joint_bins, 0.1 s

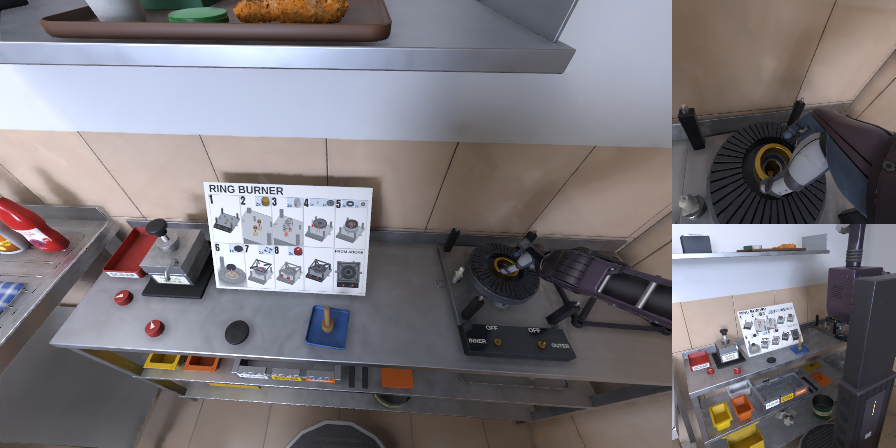R joints 77 72 -112 89 32 -30 114, 526 -416 126, 29 29 -91, 70 -71 0, 42, tips 12 2 105, 12 77 105, 5 37 55, -9 36 48, -18 34 45. Torso joints 807. Base. Camera 129 1 677, 67 4 -74, 5 -100 0

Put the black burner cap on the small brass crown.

128 128 128 128 128 128 128 131 128 128 128 128 128 128 128 128 129 128 128 129 128 127 129 128 128 128 128
